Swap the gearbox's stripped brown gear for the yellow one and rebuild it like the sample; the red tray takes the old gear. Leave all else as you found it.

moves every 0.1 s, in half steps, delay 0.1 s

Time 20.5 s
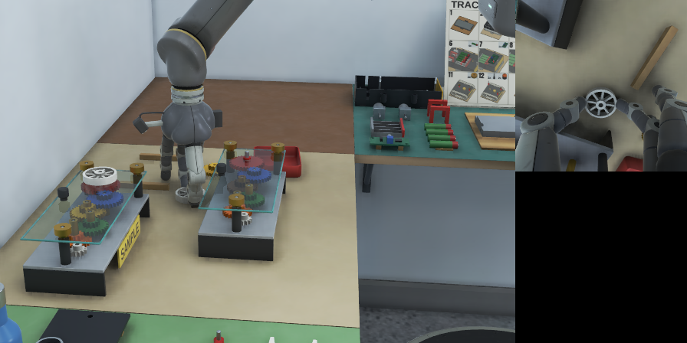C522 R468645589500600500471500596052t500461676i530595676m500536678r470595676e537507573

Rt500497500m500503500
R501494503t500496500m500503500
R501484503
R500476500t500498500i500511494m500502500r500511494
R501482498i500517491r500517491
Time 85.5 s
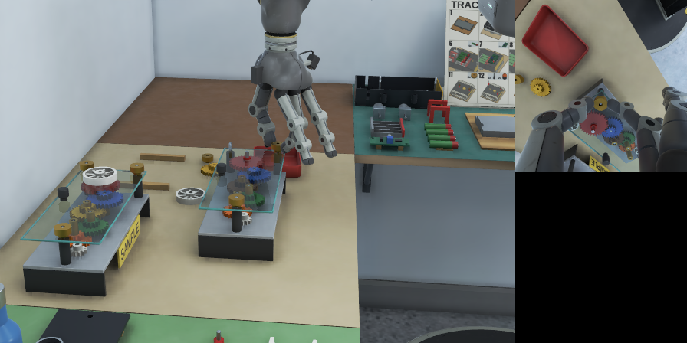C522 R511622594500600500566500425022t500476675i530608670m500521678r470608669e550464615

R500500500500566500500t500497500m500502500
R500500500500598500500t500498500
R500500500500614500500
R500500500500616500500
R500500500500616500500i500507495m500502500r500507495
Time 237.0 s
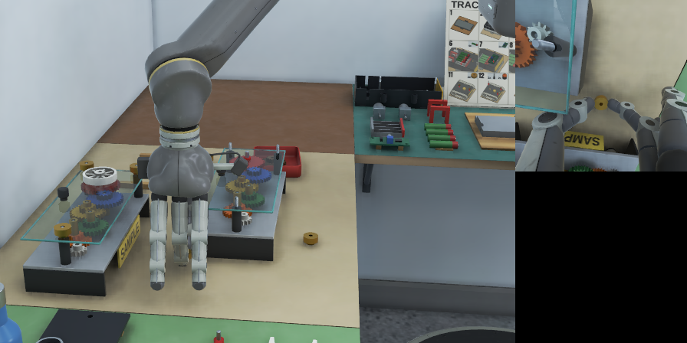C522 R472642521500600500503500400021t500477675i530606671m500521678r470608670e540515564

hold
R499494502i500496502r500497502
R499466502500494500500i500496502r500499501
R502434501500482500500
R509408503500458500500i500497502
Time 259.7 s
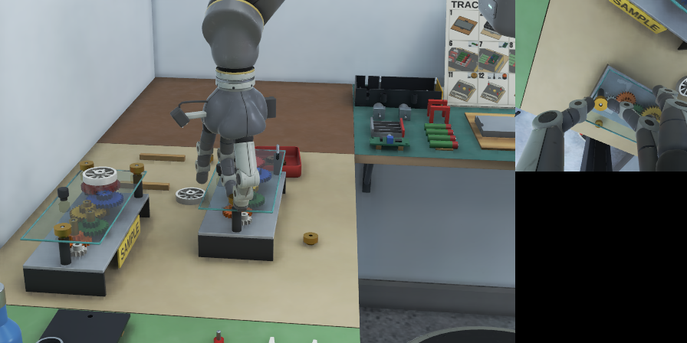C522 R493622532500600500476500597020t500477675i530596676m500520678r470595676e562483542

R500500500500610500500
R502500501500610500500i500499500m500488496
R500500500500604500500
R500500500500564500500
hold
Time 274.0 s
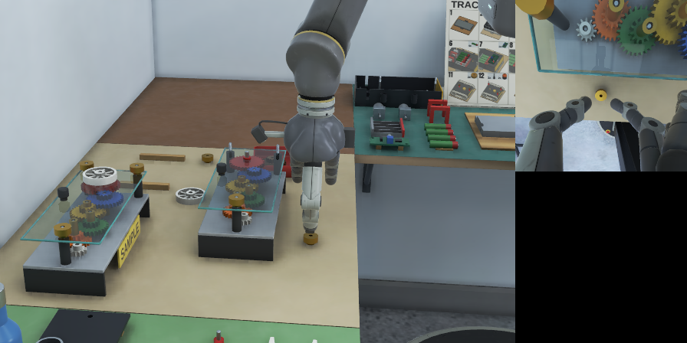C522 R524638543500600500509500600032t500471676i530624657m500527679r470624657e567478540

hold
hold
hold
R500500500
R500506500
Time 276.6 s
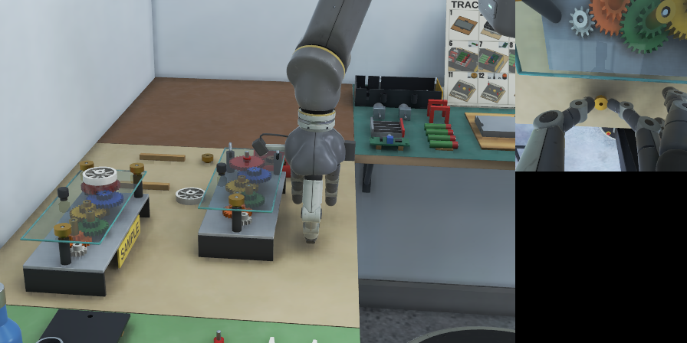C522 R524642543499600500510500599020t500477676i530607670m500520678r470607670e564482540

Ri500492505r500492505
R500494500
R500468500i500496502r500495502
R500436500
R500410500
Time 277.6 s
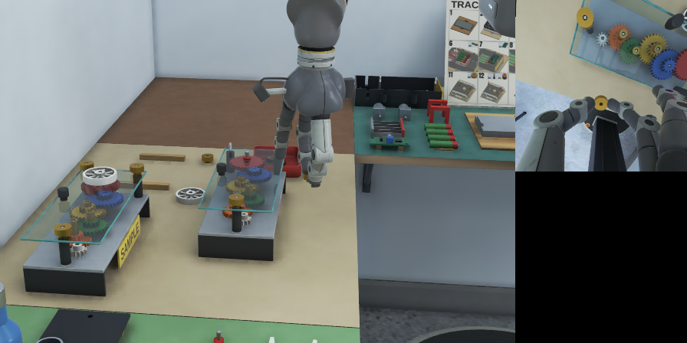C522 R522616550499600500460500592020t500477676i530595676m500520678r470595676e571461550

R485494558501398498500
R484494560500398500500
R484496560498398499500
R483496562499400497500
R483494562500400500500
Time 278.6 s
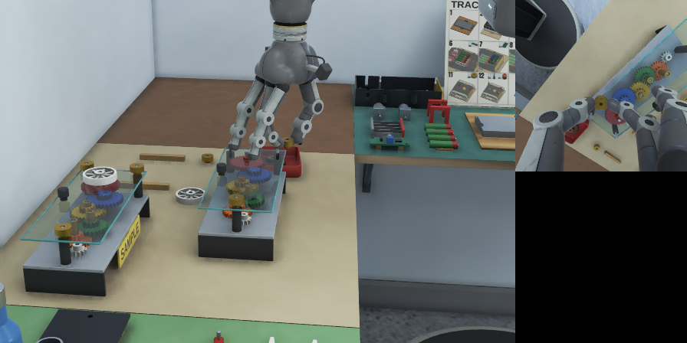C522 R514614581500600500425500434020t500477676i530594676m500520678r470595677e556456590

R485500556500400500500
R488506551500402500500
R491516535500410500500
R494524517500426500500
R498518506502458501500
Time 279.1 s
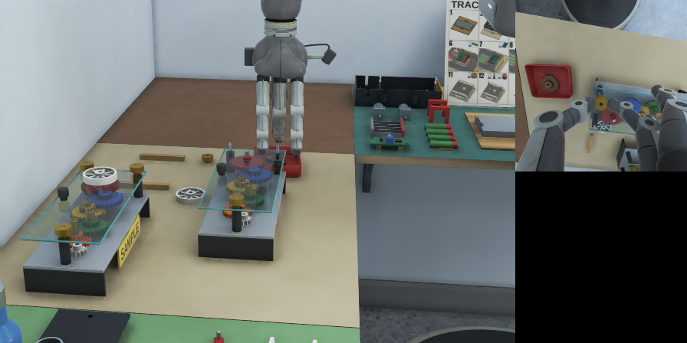C522 R511616594500600500507500400020t500477676i530594676m500520678r470595677e554459610

hold
hold
hold
R500500500500500500500
R500502500
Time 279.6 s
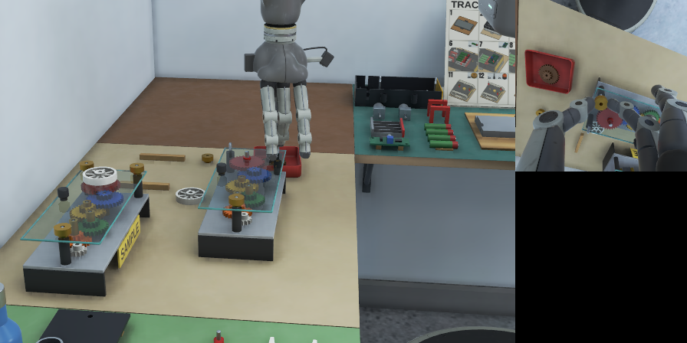C522 R510618594500600500518500402020t500477676i530594676m500520678r470595677e553461612

R500504500
R500506500
R500510500
R500510500
R500510500500498500500
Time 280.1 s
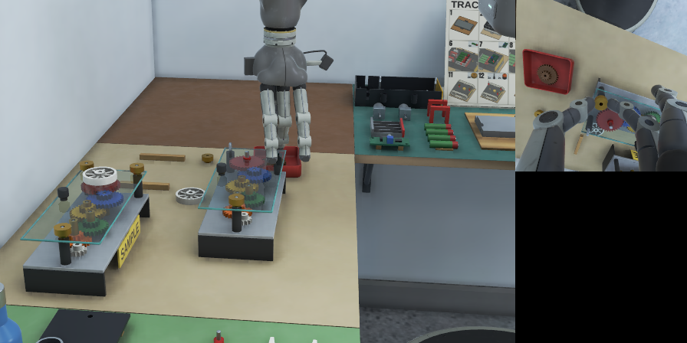C522 R510620594500600500519500402020t500477676i530594676m500520678r470595677e551463611

R500510500
R502508501
hold
hold
R500502500500528500500t500507498m500488496
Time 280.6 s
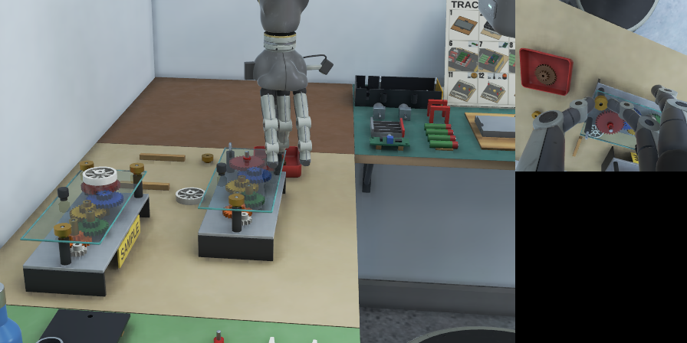C522 R510621594500600500519500402020t500477676i530594676m500520678r470595677e551464611

R500502500500560500500t500506498m500490496
R500500500500584500500t500505499i500501500m500491497
R500500500500602500500i500503499m500492497r500502499e501494458
R500500500500608500500t500504499i500504498r500504498
R500500500500610500500i500505497m500493498r500506497
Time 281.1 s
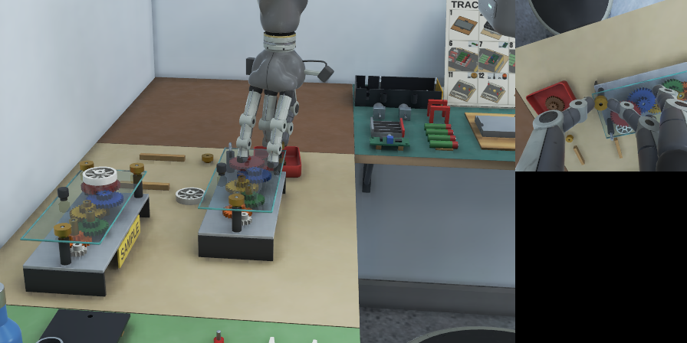C522 R510621594500600500450500413020t500477676i530596676m500520678r470595676e551463605

R500502500500610500500i500506497r500506497
R500502500500608500500i500506497r500506497
R500500500500608500500i500505497m500494498r500505497
R500500500500610500500t500504499i500504498r500504498
R500502500500608500500
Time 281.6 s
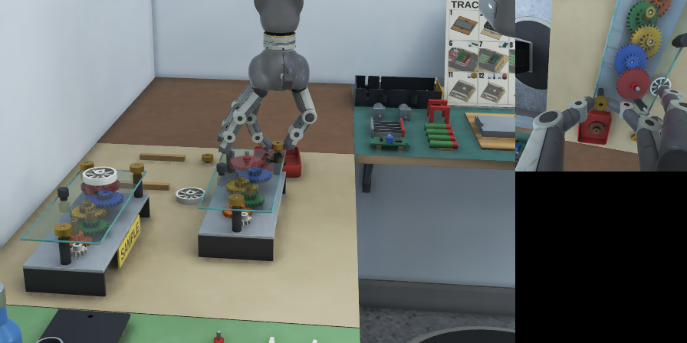C522 R510622594500600500400500501021t500477676i530603672m500520678r470603672e551462594

R500502500500608500500i500502499r500503498
R500500500500608500500i500501499
R500500500500608500500i500501499
R500502500502608501500
R500502500502608501500
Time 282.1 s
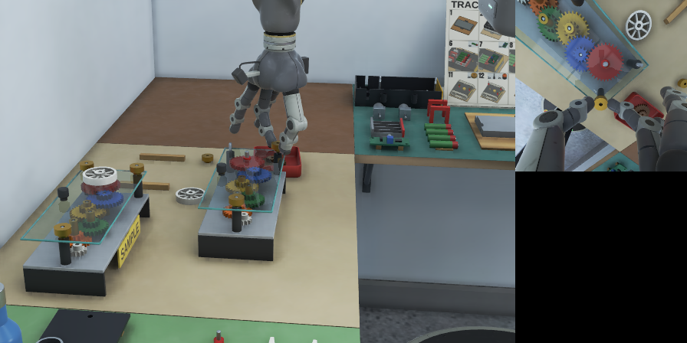C522 R510622594500600500452500588021t500476676i530606670m500520678r470607670e552464582

R500502500500608500500
R502500501500610500500e509520441
R503500499500610500500
R501502498500608500500
R500502500500608500500
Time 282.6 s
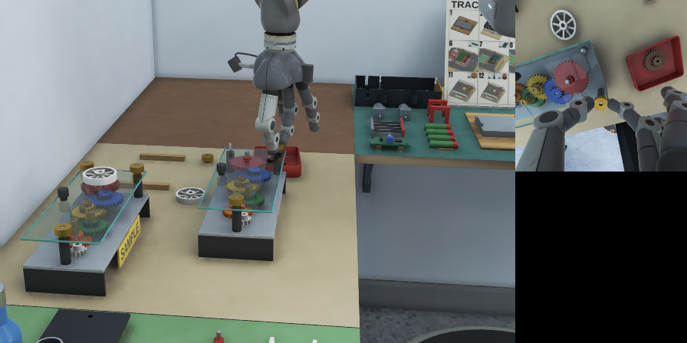C522 R511622594500600500553500585021t500476676i530607670m500521678r470607670e554468567

R500500500500600500500
R500500500502562501500
R500502500
R500502500500502500500
hold
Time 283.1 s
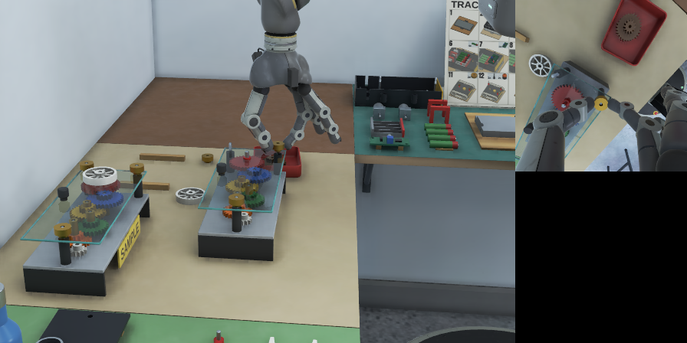C522 R511622594500600500591500540021t500477676i530607670m500521678r470607670e556473557

R500500500500498500500t500503499i500501500m500495499r500501500
R500500500500494500500t500501500m500498500r500501500
R500502500500484500500t500499500i500499500m500501500r500499500
R500502500500448500500t500498500i500499500m500502500r500499500
R500500500500410500500t500496500m500503500
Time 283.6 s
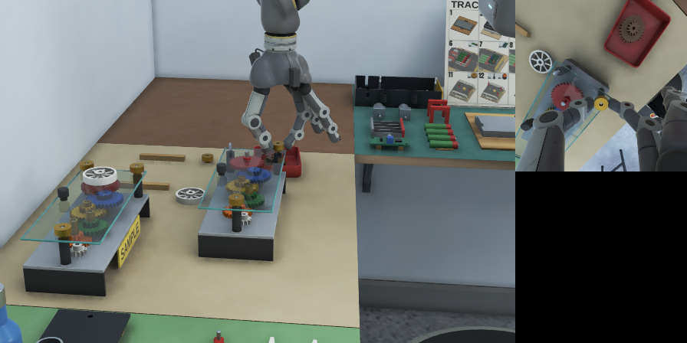C522 R511622594500600500582500557024t500475676i530606670m500522678r470606670e556472560

R499498502500394500500
R501498503500392500500
R500500500500392500500i500507496r500507496
R500500500500392500500i500511493r500511493
R500498500500392500500i500512491r500512491
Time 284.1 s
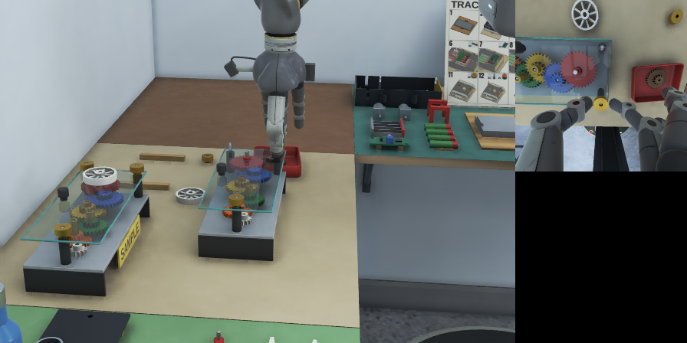C522 R511622594500600500502500600029t500472676i530610668m500524678r470610668e554467571

R500500500500392500500i500511492r500511492
R500500500500392500500i500508494r500508494
R500500500501392498500i500505496r500505496
R500500500501394498500
R500500500498394499500
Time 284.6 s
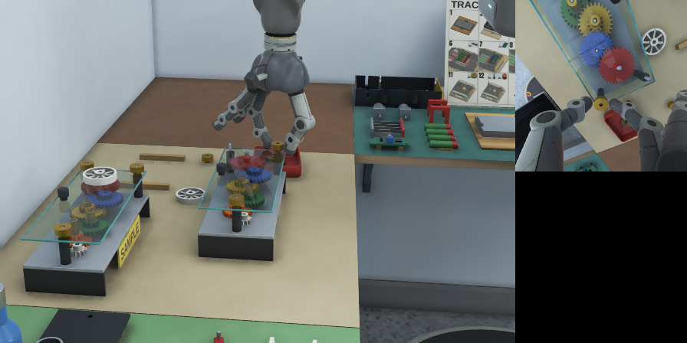C522 R510622594500600501414499551029t500472676i530623658m500524678r470624658e552463584

R500498500498392499500i500503497
R499498502500392500500
R500500500500394500500
R501500498500394500500
R500500500500394500500i500504496
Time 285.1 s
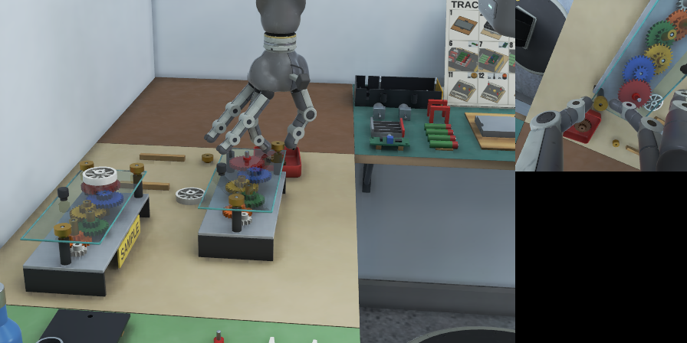C522 R510622594500600500412500452029t500472676i530622660m500524678r470624657e551462597

R502500501500392500500
R502500501500392500500
R500500500500392500500i500503497
R500500500500394500500
R500500500500402500500i500503497
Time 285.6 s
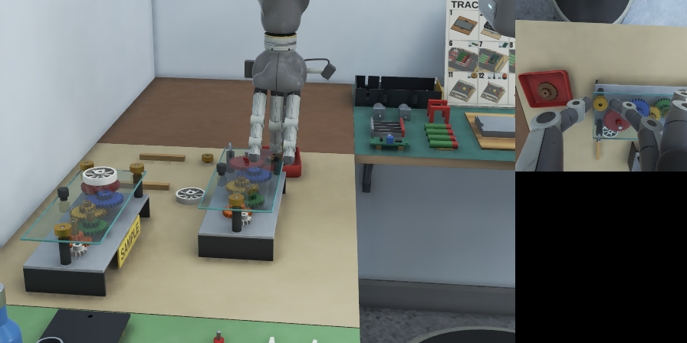C522 R510622594500600500499500400029t500472676i530622660m500524678r470624657e550463608

R500500500500440500500
R500500500500480500500
Ri500503497
hold
Rt500506500i500504496m500495500
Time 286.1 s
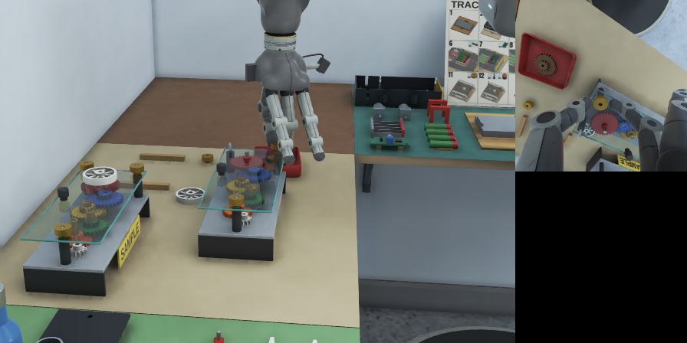C522 R510622594500600500536500407029t500472676i530620661m500524678r470624657e550464613

R502500501500504500500m500494500
R500500500500508500500t500506500
R500500500500520500500t500502499m500499499
R500500500500538500500t500504498i500503497m500495498r500498502
R501500498500568500500t500505498i500499500m500494498r500494505
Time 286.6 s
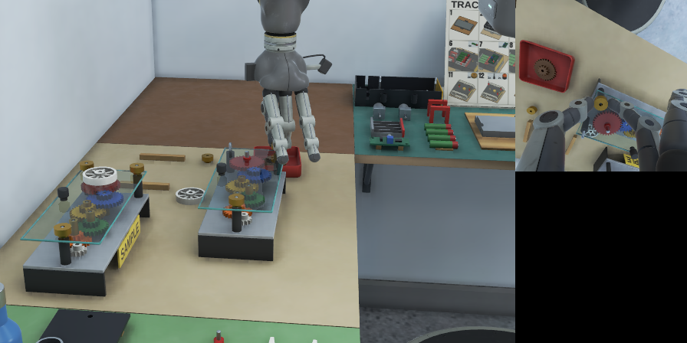C522 R511622594500600500524500403023t500476677i530620661m500522679r470624657e550464612

R501500498500594500500i500498501m500493498r500493506e499494457
R500500500500604500500i500498501
R500500500500606500500i500501499r500494505
R500500500500606500500i500502498r500495504
R500500500500606500500
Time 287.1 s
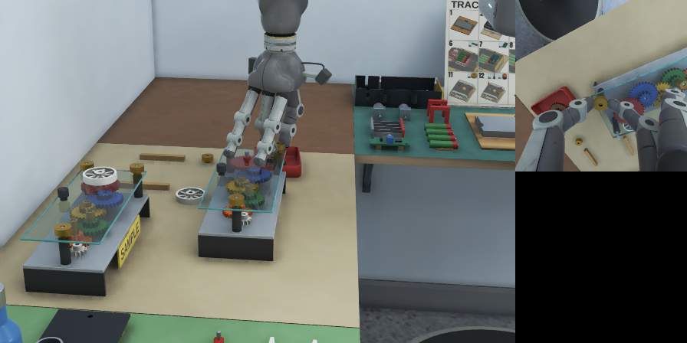C522 R510622594500600500430500429021t500476676i530612668m500521678r470615665e550463601

R500500500500606500500r500499500
R500500500500606500500
R500500500500606500500i500505496r500499500
R500500500500606500500r500495503
R500500500500606500500
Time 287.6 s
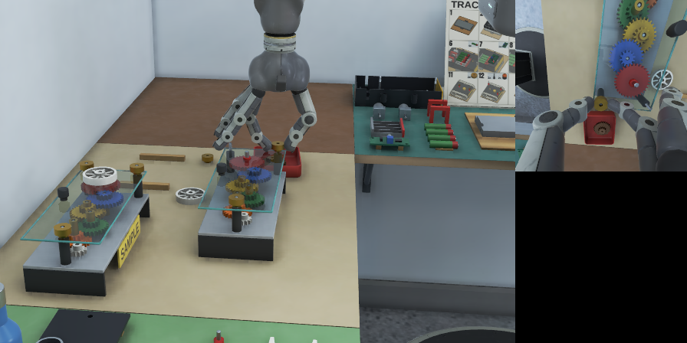C522 R510622594500600500403500524021t500476676i530610669m500521678r470612666e551463590

R502500501500606500500
R502500501500606500500
R502500501500606500500
R500500500500606500500
R500500500500604500500
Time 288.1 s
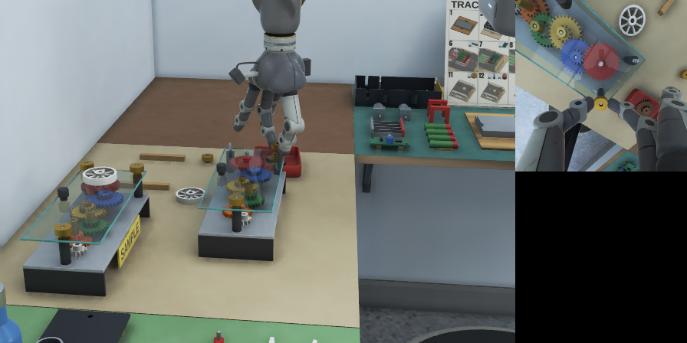C522 R510622594500600500471500596021t500476676i530610669m500521678r470609669e552465578

R501500498500604500500e511516442
R503500499500606500500
R503500499502606501500
R500500500502606501500
R500500500500606500500
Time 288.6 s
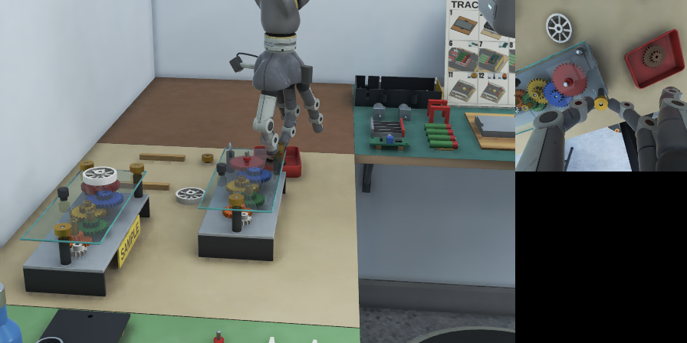C522 R511622594500600500559500581021t500476676i530610669m500521678r470609669e555469565

R501500498500606500500
R503500499500606500500
R503500499500598500500
R500500500500560500500
R500500500500520500500
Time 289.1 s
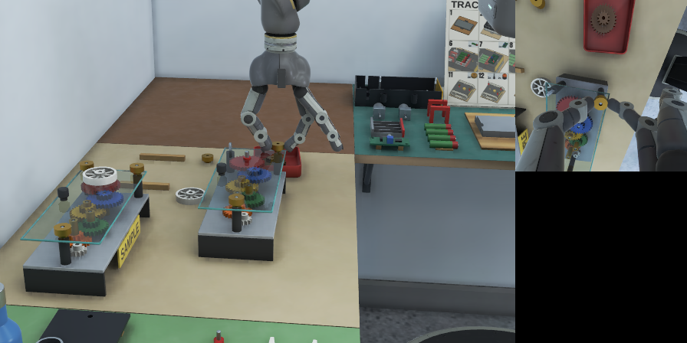C522 R511622594500600500600500498021t500476676i530610669m500521678r470609669e558477552

hold
Rt500504499i500506496m500495499
R502500501500496500500t500503499i500505496m500496499
R502500501500486500500t500501500i500502499m500499500
R500500500500470500500t500499500i500498501m500501500
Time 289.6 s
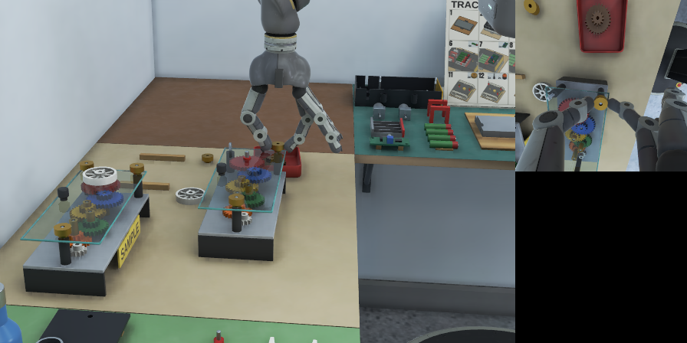C522 R511622594500600500600500497022t500476676i530611668m500521678r470609669e558478551

R500500500500436500500t500498500i500499501m500502500
R499500502500404500500t500497500m500504500
R499500502500390500500t500497500i500498502
R499498502500386500500t500497500i500499501
R500498500500384500500i500499500
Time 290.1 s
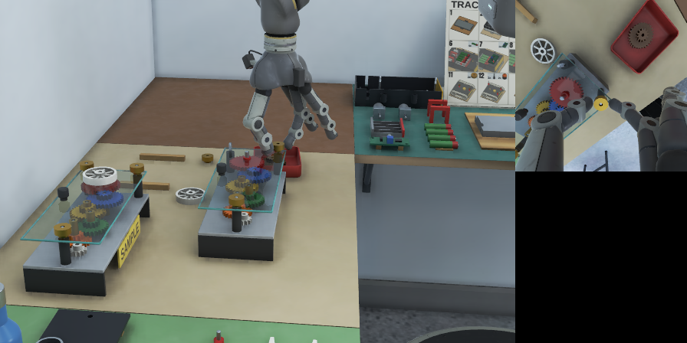C522 R511622594500600500565500576029t500472676i530609670m500525679r470609669e555470563

R500500500500384500500t500499500i500505496r500504497
R499500502500384500500t500501500i500511492r500510493
R499500502500386500500i500513490r500512491
R500500500500386500500t500501499i500510492r500510493
R500500500498386499500i500505495r500507495
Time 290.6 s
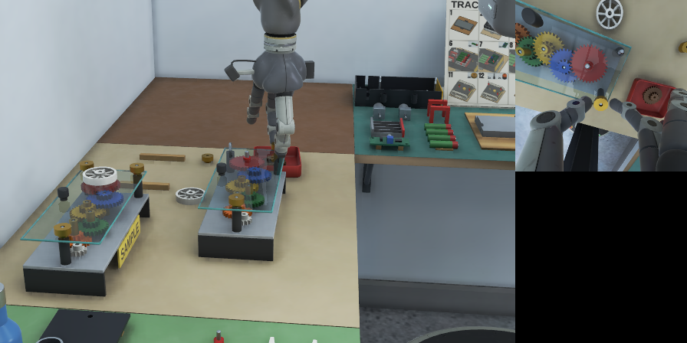C522 R510622594500600501470499595029t500472676i530619662m500525679r470618662e553466575

R500498500498386499500i500505496
R500500500500386500500r500501499
R500500500500386500500r500501499
R500500500500386500500i500504496r500502498
R500498500500386500500r500503497
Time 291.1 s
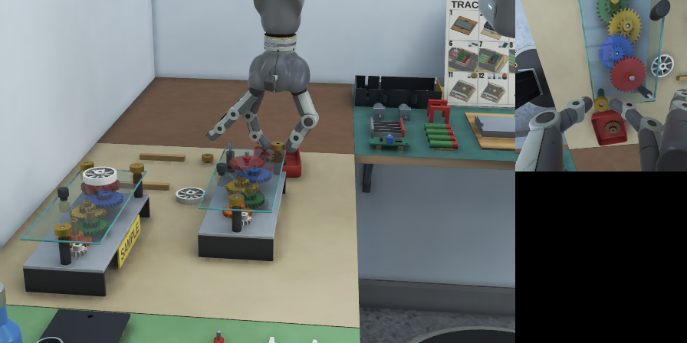C522 R510622594500600500400499504029t500473676i530622660m500525679r470622659e551463592

R502500501501386498500i500504497
R500500500500386500500i500505496r500503497
R500500500500386500500i500504496
R502500501500386500500i500501499r500504496
R502500501500384500500i500500499
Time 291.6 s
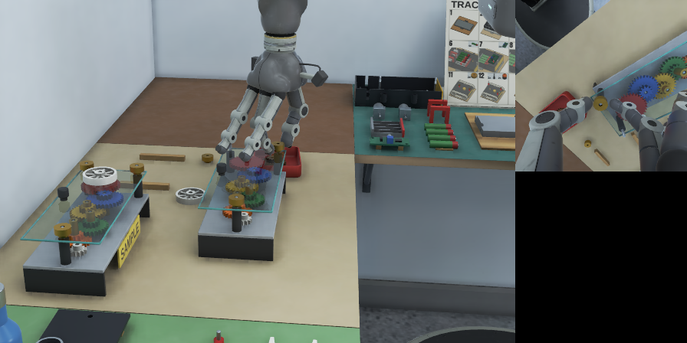C522 R510622594500600500443500418029t500473676i530624658m500525679r470622659e551463601

R500500500500386500500i500503497
R500500500500386500500
R500500500500386500500
R502500501500392500500e500508534
R502500501500430500500
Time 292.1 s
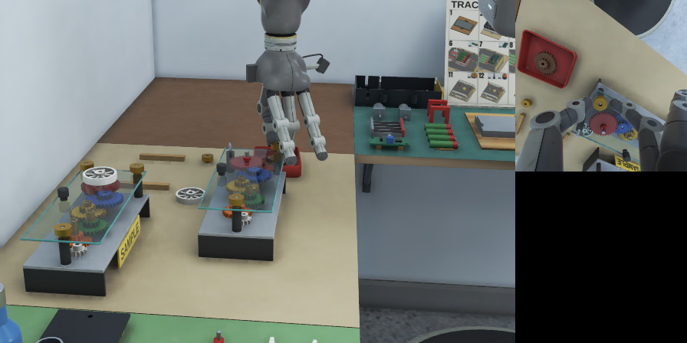C522 R511622594500600500549500413029t500473676i530623659m500525679r470622659e550464613

R500500500500476500500
hold
hold
R500500500500504500500t500503500i500502498m500495499r500503497
R500500500500508500500t500504500m500494499
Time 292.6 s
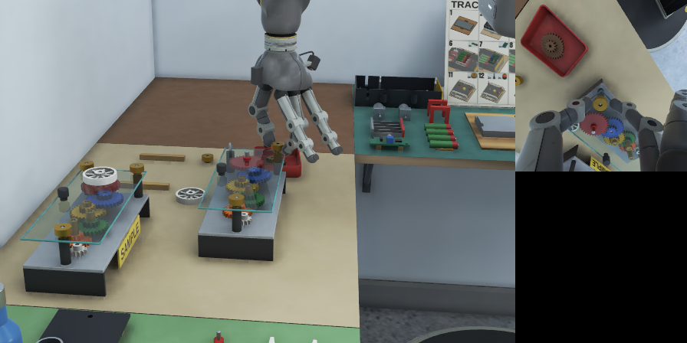C522 R511622594500600500566500424029t500473676i530623659m500525679r470622659e550465616

R498500499500520500500
R498500499500536500500t500501500m500495500r500503497
R499500502500566500500t500501500m500498500
R499500502500594500500t500503499i500499500m500495498r500500499
R500500500500606500500i500497502r500498502
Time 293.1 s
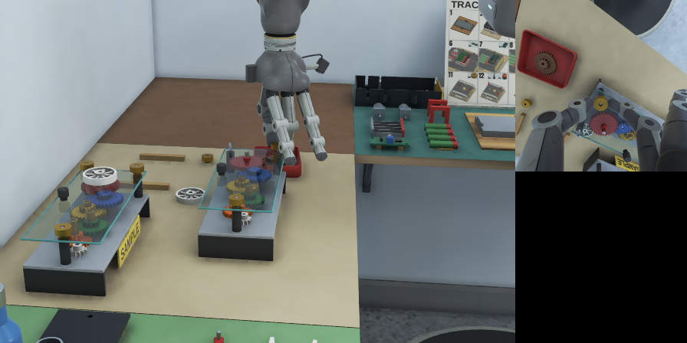C522 R510622594500600500530500405023t500475676i530622660m500521679r470621660e550464613

R500500500500608500500t500504499i500497503m500494498r500497502
R499498502500606500500i500499501r500498501
R500498500500606500500r500499501
R500500500500606500500i500499500
R500500500500606500500
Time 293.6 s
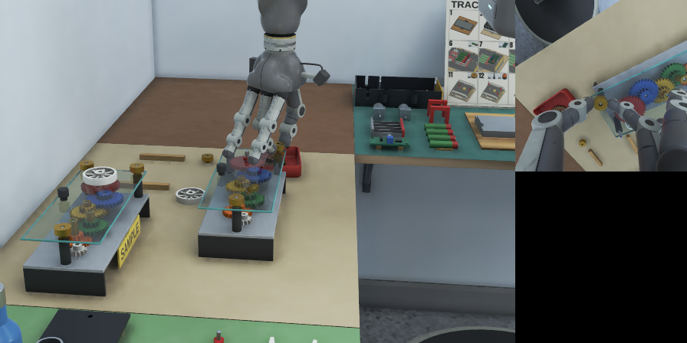C522 R510622594500600500426500433021t500476676i530616665m500520678r470614666e551463600

R500498500500606500500
R500498500500606500500i500495503
R500500500500606500500i500493505
R500500500500606500500
R500500500500606500500
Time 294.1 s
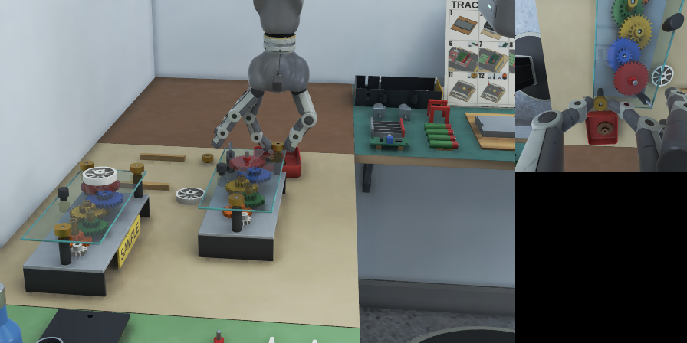C522 R510622594500600500402500520021t500476676i530610668m500520678r470616665e551463591

R500500500500606500500
R500500500500604500500
R500500500500604500500
R500500500500606500500
R500500500500606500500
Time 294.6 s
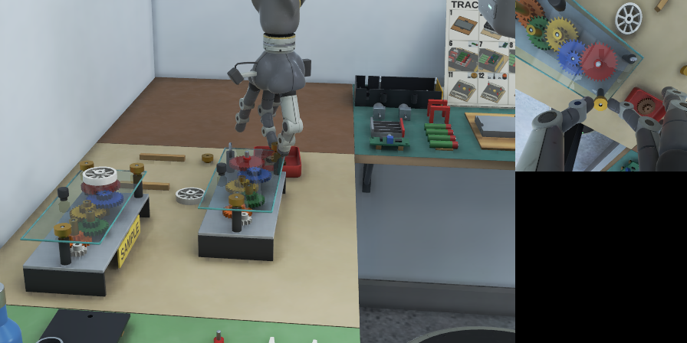C522 R510622594500600500466500594021t500476676i530608670m500520678r470616665e552465580

R500500500500604500500
R503500499502606501500
R501500498502606501500
R501500498500606500500
R500500500500606500500
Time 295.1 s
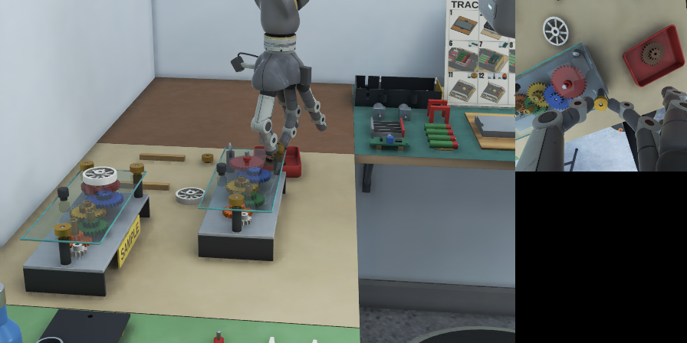C522 R511622594500600500563500577022t500476676i530608670m500521678r470616665e555469565

R500500500500598500500
R500500500500560500500
R500500500
hold
hold
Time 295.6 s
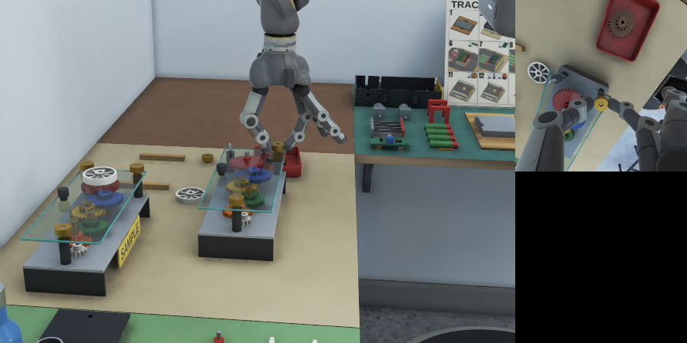C522 R511622594500600500595500530022t500476676i530608670m500521678r470616665e556475556

R500500500502496501500t500501500m500497499
R500500500500484500500t500501500m500499500
R500500500500448500500t500498500m500502500
R499500502500410500500t500497500m500503500
R499500502500394500500m500503500
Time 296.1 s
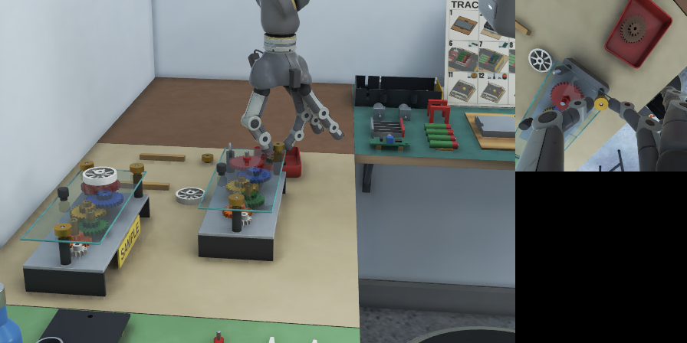C522 R511622594500600500583500556024t500475676i530608670m500522679r470616665e556473558

R500498500500392500500
R500498500500392500500i500505497m500502500r500502498
R500500500500392500500i500507495r500504497
R500500500500394500500i500511492r500506495
R500500500500394500500i500510492r500508493
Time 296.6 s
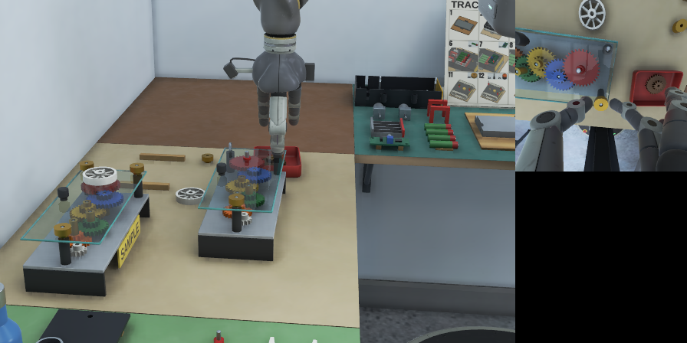C522 R510622594500600500493499600029t500473676i530613667m500525678r470616665e553467572

R502500501498394499500i500509493r500505496
R499500502499392497500i500506495r500505496
R499500502500392500500r500505496
R500500500500394500500
R501498498500394500500i500501499
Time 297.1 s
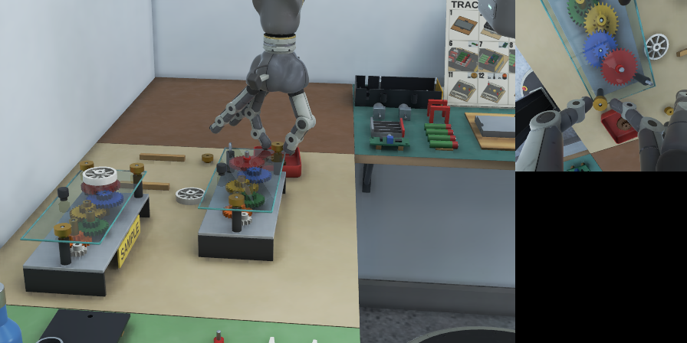C522 R510622594500600500410500544029t500473676i530623658m500525678r470623659e552464586

R500498500500394500500
R500500500500394500500
R500500500500394500500
R500500500501394498500
R502500501501394498500
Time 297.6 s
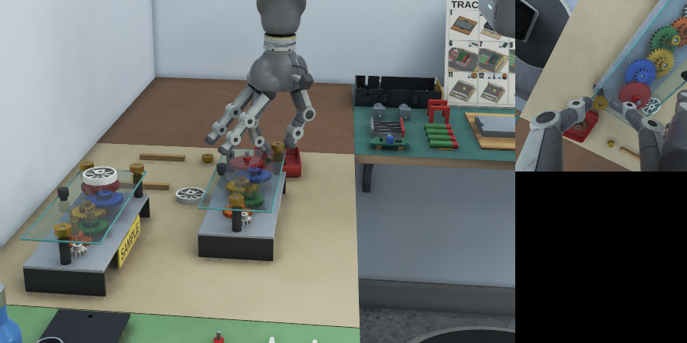C522 R510622594500600500423500437029t500473676i530624657m500525678r470624657e551463599

R502500501500392500500e498502533
R500500500500394500500
R501500498500394500500
R500500500500394500500
R502500501500394500500
